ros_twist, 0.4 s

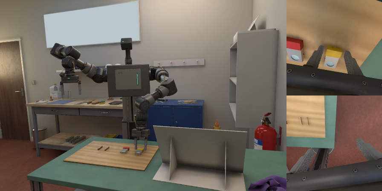R 455 -365 391, 0 0 -100, 0 -100 0, 110. L 583 113 32, 17 -4 -98, 26 96 0, 54. Base. Camera 1904 210 557, -99 -5 -14, -4 100 -4

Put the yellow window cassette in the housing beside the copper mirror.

right_twist: {linear: {x: 0.000, y: 0.000, z: 0.000}, angular: {x: 0.00, y: 0.00, z: 0.00}}
right_gripper: {position: 0.110}
left_twist: {linear: {x: -0.001, y: 0.000, z: -0.009}, angular: {x: 0.00, y: 0.00, z: 0.00}}
left_gripper: {position: 0.014}
cmd_vel: {linear: {x: 0.000, y: 0.000}, angular: {z: 0.000}}
